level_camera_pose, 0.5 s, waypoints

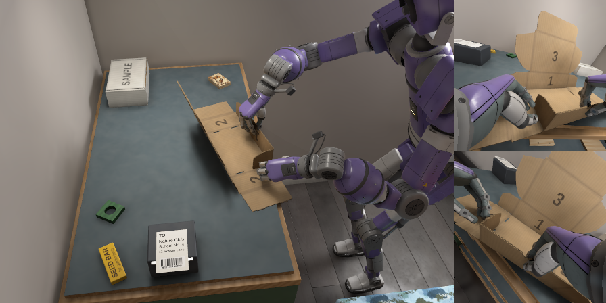R 93 867 1015, 11 99 -1, -90 9 -43, 0, tips 16 38 124, 21 49 125, 3 49 123, -12 48 120. L 129 868 855, -24 67 70, 95 0 32, 16, tips 15 -31 124, 21 -62 125, 4 -62 125, -12 -63 122. Base. Camera 1796, 0 69 72, 100 0 0
R523717504511599499410509457000t500500500i500500500m500500500r500500500 L532717464476567570595500532016t500500500i500500500m500500500r500500500 B500500500

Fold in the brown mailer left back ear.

R524721504512599500410511457000t506541477i498477487m502492496r501498499 L527716456473567569593500537017
